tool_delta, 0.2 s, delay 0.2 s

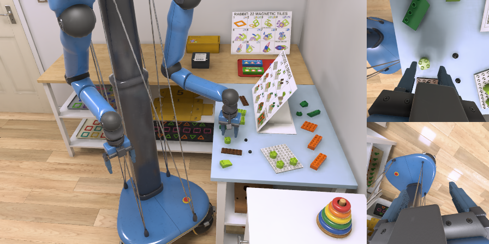R -300 892 907, 0 100 0, -83 0 -55, 94. L 175 936 1137, 5 99 14, 94 0 -33, 50. Base. Camera 1756, -3 60 80, 100 5 0

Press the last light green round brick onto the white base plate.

R501500500 L502492500500500503500 B500500500
